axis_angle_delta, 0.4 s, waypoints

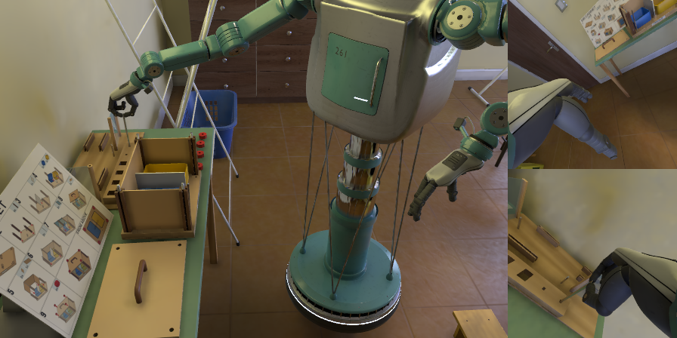R 538 -635 891, 8 -6 -99, 77 -63 10, 0, tips 17 36 106, 19 53 108, 7 44 67. L 293 379 981, 0 1 -100, -97 26 0, 96, tips 15 12 123, 21 -106 124, 4 -106 125. Base. Camera 1085 667 1597, -55 -61 -57, -75 67 -1

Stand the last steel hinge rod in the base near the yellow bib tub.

right position: -0.6 1.1 4.7; rotation: -0.60 -0.80 0.01 0.8; gripper: 0.0; thumb: 0.0 0.3 -0.1; index: 0.0 -0.3 -0.1; middle: 0.0 0.0 0.0
left position: 0.0 0.0 0.0
base: 0.0 0.0 0.0
